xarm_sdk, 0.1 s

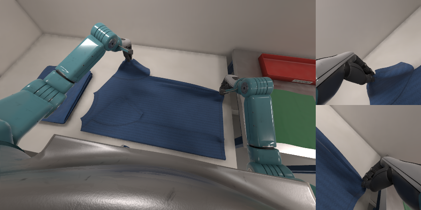R 528 -249 57, 4 0 -100, 100 0 4, 0, tips 16 36 125, 21 49 125, 5 48 126. L 609 253 117, 5 0 -100, -100 0 -5, 0, tips 14 -38 125, 22 -50 125, 3 -50 125. Base. Camera 123 11 584, 45 8 -89, 18 -98 0
right.set_servo_cartesian([528.0, -249.0, 57.3, 177.7, 0.3, 90.2])
right.set_gripper_position(0)
right.move_thumb(15.7, 36.0, 124.8)
right.move_index(21.3, 49.3, 125.1)
right.move_middle(4.9, 48.0, 125.7)
left.set_servo_cartesian([609.4, 253.0, 117.4, -177.4, 0.0, -89.7])
left.set_gripper_position(0)
left.move_thumb(13.6, -38.4, 125.4)
left.move_index(21.7, -49.6, 125.5)
left.move_middle(3.3, -49.7, 125.0)
base.move(0.0, 0.0, 0.0)

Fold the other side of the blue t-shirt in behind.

right.set_servo_cartesian([520.9, -249.3, 64.2, 177.3, 0.2, 90.1])
right.move_thumb(19.7, 74.3, 105.2)
right.move_index(18.3, 26.5, 112.3)
right.move_middle(5.0, 34.6, 117.8)
left.set_servo_cartesian([590.7, 253.0, 134.4, -177.0, 0.2, -90.1])
left.move_thumb(20.5, -79.2, 103.7)
left.move_index(17.3, -22.9, 110.8)
left.move_middle(5.2, -37.5, 117.7)
